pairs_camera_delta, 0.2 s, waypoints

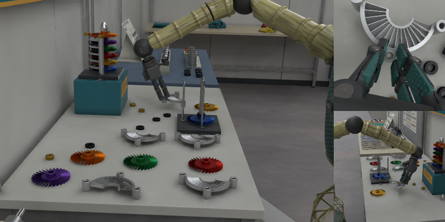R -17 -76 1933, 37 86 35, 16 31 -94, 18. Base. Camera 579, 3 -95 -30

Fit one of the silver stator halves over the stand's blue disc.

position x=+0 y=-26 z=-8 rotation rx=+0.0 ry=+0.0 rz=-0.1 grip=-18
